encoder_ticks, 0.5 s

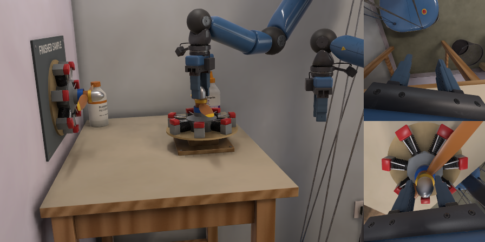R joints -27 36 75 0 -110 -111, 573 33 172, 0 0 -100, -67 -74 0, 42. L joints -31 -30 138 0 -108 14, 220 130 101, 0 0 -100, 30 95 0, 49. Torso joints 838. Base. Camera 765 1231 396, -10 -96 -25, -99 12 -4
1744,2452,2900,2047,795,782,42,1693,1707,3620,2049,816,2204,49,838,0,0,2048

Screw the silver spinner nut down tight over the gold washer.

1745,2454,2897,2049,794,150,2,1693,1707,3620,2049,816,2204,49,838,0,0,2048
